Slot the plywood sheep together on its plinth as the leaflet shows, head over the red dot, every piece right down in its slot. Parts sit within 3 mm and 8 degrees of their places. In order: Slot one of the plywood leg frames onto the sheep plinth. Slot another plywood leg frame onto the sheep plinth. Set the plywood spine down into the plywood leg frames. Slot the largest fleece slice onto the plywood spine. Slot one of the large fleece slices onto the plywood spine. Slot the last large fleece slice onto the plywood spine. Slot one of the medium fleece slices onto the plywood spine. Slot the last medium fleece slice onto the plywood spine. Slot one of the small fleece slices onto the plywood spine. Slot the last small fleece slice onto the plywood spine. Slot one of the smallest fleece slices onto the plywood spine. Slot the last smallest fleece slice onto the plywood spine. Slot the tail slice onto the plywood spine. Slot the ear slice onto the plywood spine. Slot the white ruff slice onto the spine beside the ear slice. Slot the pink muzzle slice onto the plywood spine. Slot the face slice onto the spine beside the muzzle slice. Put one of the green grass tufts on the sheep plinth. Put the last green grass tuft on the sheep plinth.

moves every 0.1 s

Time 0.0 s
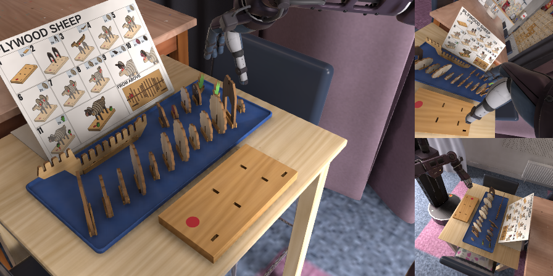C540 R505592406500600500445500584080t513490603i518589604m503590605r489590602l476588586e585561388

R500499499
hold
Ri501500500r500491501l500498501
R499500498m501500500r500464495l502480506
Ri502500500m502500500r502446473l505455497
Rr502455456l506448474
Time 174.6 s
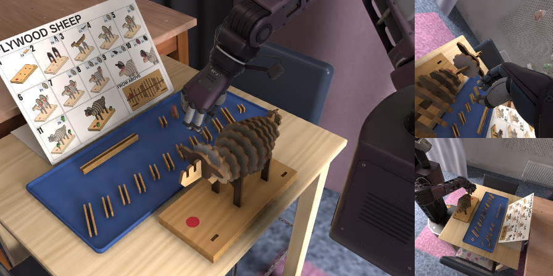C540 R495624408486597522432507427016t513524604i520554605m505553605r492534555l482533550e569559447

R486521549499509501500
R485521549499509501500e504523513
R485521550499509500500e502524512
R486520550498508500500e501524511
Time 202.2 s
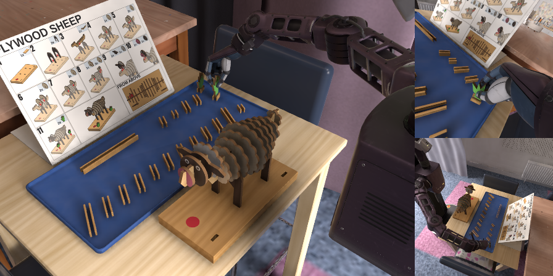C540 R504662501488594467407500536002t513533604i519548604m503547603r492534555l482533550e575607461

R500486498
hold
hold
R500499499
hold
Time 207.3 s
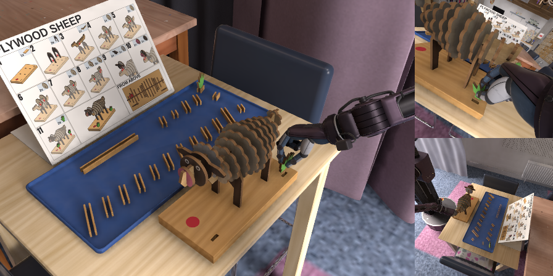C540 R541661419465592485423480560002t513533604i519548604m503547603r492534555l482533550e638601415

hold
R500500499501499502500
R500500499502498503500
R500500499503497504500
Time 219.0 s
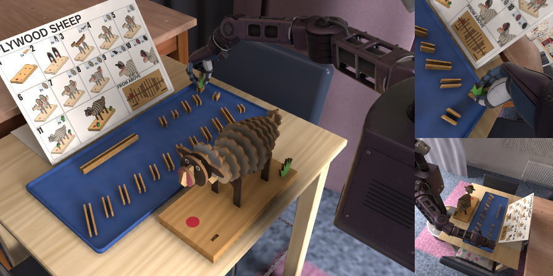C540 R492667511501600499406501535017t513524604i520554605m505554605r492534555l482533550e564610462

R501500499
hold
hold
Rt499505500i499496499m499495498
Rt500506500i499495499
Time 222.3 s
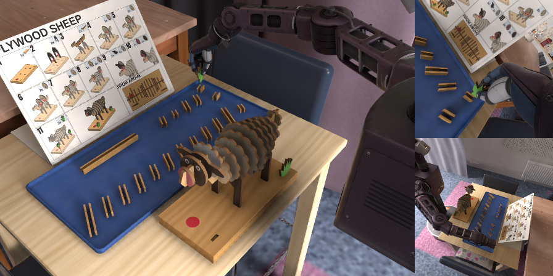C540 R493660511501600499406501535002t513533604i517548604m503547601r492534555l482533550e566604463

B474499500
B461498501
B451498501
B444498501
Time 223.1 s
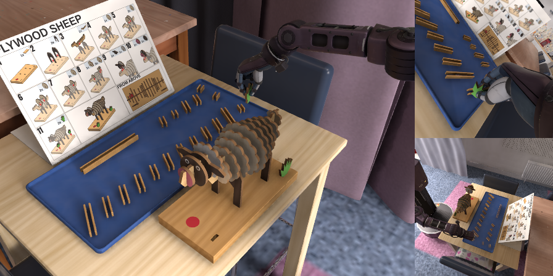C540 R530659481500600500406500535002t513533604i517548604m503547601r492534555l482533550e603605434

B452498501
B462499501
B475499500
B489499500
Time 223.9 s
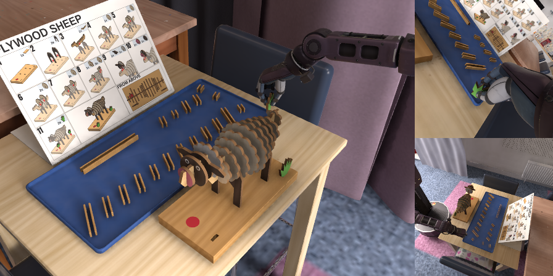C540 R538660474501600500406501534002t513533604i517548604m503547601r492534555l482533550e612605427

hold
hold
hold
R505497489501501500500
R512496477501502501500
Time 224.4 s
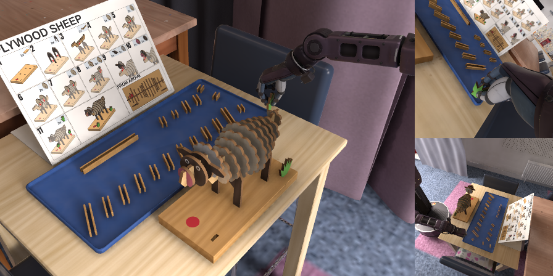C540 R539659473501600500406501535002t513533604i517548604m503547601r492534555l482533550e614603428

R519494465501503502500
R523493456501503502500
R525493451501503502500
R526493449501504503500
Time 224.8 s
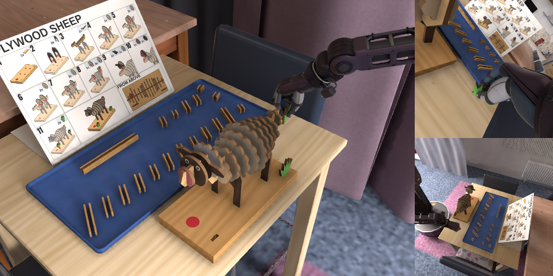C540 R548657456498600503408497539002t513533604i517548604m503547601r492534555l482533550e632594432

R527493449501504503500e536489500
R525493449501504502500
R520494447500504501500
R511494446500504502500
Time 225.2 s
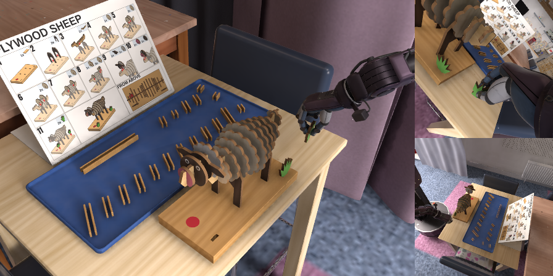C540 R558654435494600505411493545002t513533604i517548604m503547601r492534555l482533550e645592431

R497496446501503502500
R484497449501502501500
R473499451501502500500e453497499
R468500453500502500500e444497494
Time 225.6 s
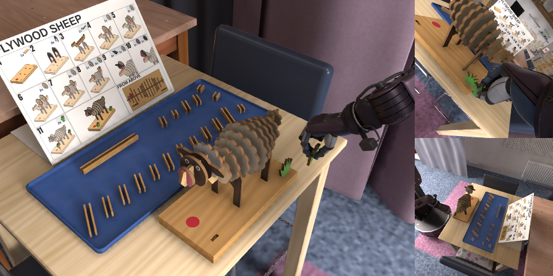C540 R553653414492600506413490548002t513533604i517548604m503547601r492534555l482533550e634592432

R465500455500502501500e443499490
R466500456e445501486
R465499457501501501500e444494480
R463499457501502502500e441484471
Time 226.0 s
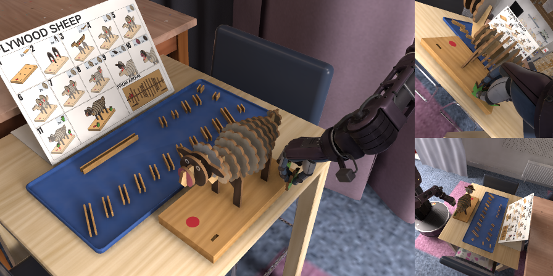C540 R538653396492599507414489550002t513533604i517548604m503547601r492534555l482533550e610591426

R462499459501503502500e442475462
R460499460502504502500e445481458
R458500464502505503500e452495459
R456502468502505504500e459508462
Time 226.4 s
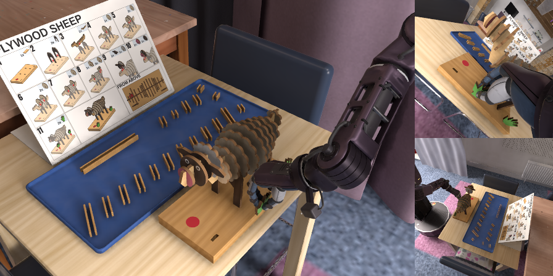C540 R521653380489599510418486555002t513533604i517548604m503547601r492534555l482533550e587585409

R455507476502505504500
R457513485502504503500e473531473
R467516496501503502500e484536485
R478516505
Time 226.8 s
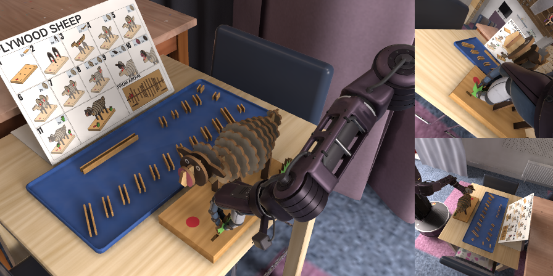C540 R504658373487598512422482559002t513533604i517548604m503547601r492534555l482533550e576595398

R490510506e498519499
R497504504501500501500e501510502
Re501506502
R501499500
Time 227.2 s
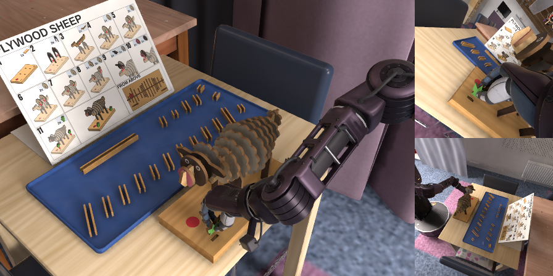C540 R501661375486598513422481560002t513533604i517548604m503547601r492534555l482533550e575600397

hold
hold
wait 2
R500500500
hold
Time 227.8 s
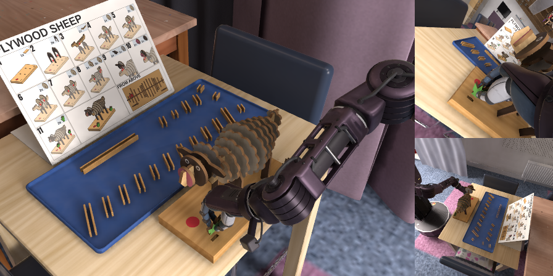C540 R501661375486598513422481560002t513533604i517548604m503547601r492534555l482533550e575600398

hold
R501500499
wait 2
R500500499500499501500
R501499499500498503500
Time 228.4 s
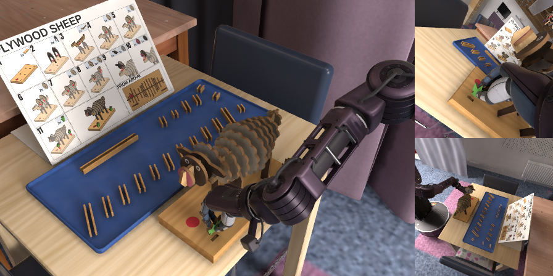C540 R501661375484598513422480559002t513533604i517548604m503547601r492534555l482533550e576600398

R501499499500497504500
R502500499500497504500
R503502497
R503503496500499502500
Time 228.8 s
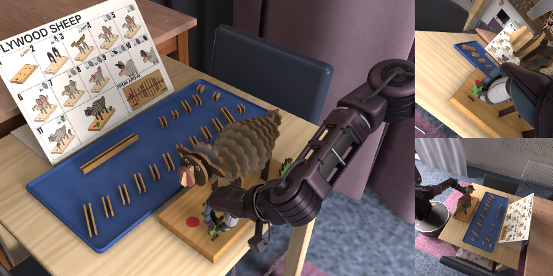C540 R502662375479597512421476556002t513533604i517548604m503547601r492534555l482533550e577602400

R503503496
R504503496
R504503496
R503502497
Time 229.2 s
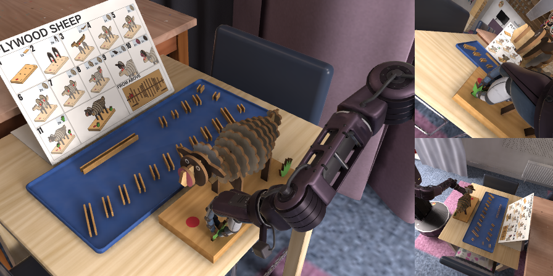C540 R503663373479597512421476556002t513533604i517548604m503547601r492534555l482533550e577602400

R503501497
hold
R501500498
hold
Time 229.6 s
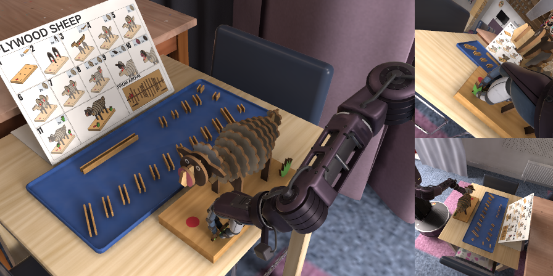C540 R504663373479597512421476556002t513533604i517548604m503546601r492534555l482533550e577603400

hold
hold
R500499500496500495500
R498499501491500489500
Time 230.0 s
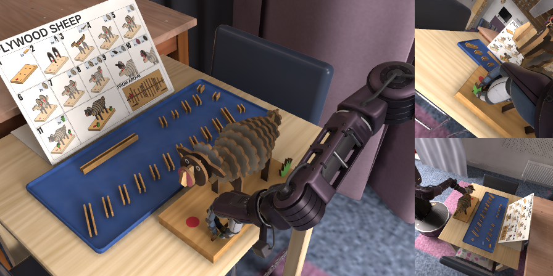C540 R504663373483598508420482557002t513533604i517548604m503546601r492534555l482533550e577602400

R497499503489500486500e500493501
R496498503488500486500
R497498502490500488500
R497499501492500491500
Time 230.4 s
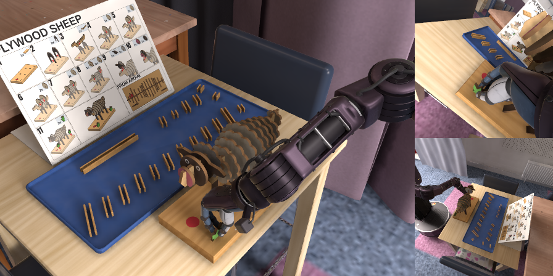C540 R502663374502600493419506558002t513532604i517548604m503547601r492534555l482533550e577601400

R498500500495500495500
R500501500
hold
R501501499
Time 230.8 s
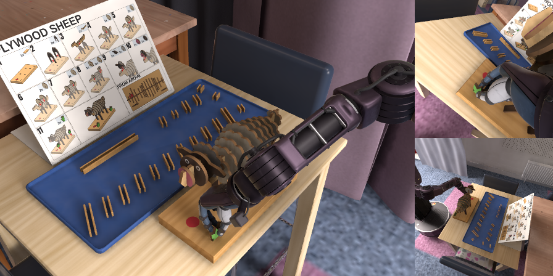C540 R502663374505599490419510558002t513532604i517548604m503547601r492534555l482533550e577602399

R500501499
hold
hold
R499502501501500503500
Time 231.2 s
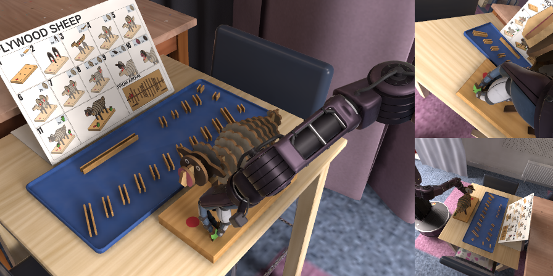C540 R502664375503599491419508558002t513533604i517548604m503546601r492534555l482533550e577602399

R498504502502501505500
R498506502503501506500
R499507501503501506500
R500505500
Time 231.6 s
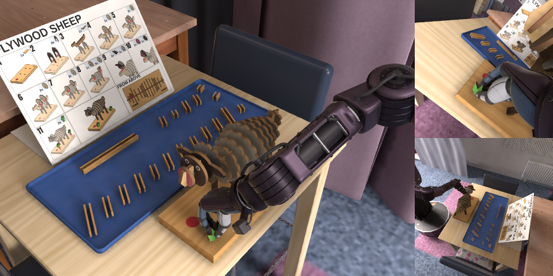C540 R501666375496600494419501559002t513533604i517547604m503546601r492534555l482533550e577604400

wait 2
Rt501505498i500498499m500498499
Rt500499500i500499500m500500501
Rt500498500i500502500m500502500
Rt500497500i500504500m500504500
R500497499
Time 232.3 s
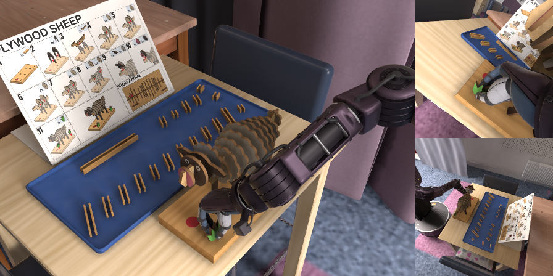C540 R501666375496600494419500559006t513530604i517549604m503548601r492534555l482533550e577604400

R501493498i500501500m500501500
R502487497501500501500t500495500i501500501m501500502e500488501
R504483497502500503500i501501501m501502503
R507482494506500506500t499496500i502503501m502503503
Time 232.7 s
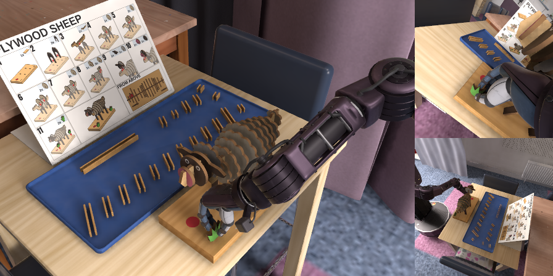C540 R502662375494600495419498559012t513526604i518551604m504550603r492534555l482533550e578600401

R509484492509500510500m501504502
R510485489511500512500m501503501
R513483488511500512500e499483497
R518475483508500509500e497465490
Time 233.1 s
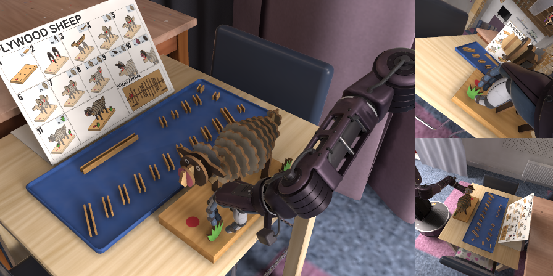C540 R505655372478597509421477557017t512525604i520554605m505554605r492534555l482533550e578595401

R523467478505500506500e498450484
R526465477e502450484
R525466478e505460488
R521472482e506471492
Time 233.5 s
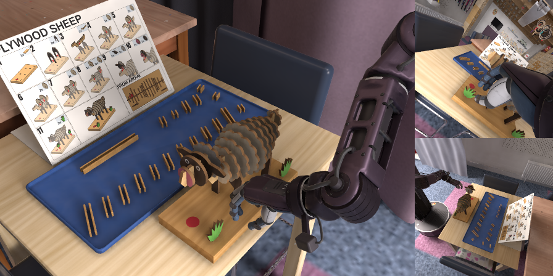C540 R515641363472595514423470556017t512525604i520554605m505554605r492534555l482533550e579576395

R515480487e505478492
R508488492e503486494
Re501494497
hold
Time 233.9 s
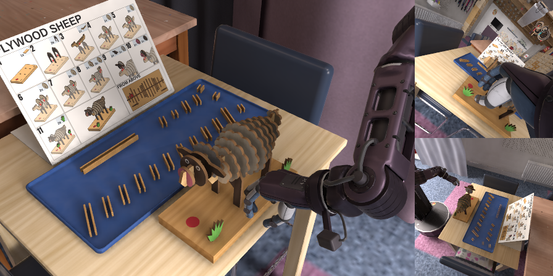C540 R519635360473595514423470556017t512525604i520554605m505554605r492534555l482533550e580570393

hold
hold
hold
hold
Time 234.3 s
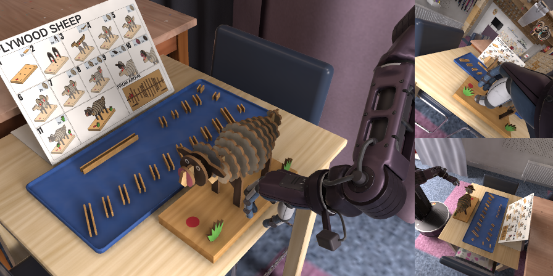C540 R519636360473595513423471556017t512525604i520554605m505554605r492534555l482533550e580570393

hold
hold
hold
hold
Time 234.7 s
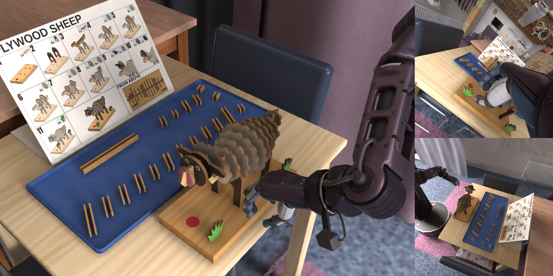C540 R519636360473595513423471556017t512525604i520554605m505554605r492534555l482533550e580570393

done
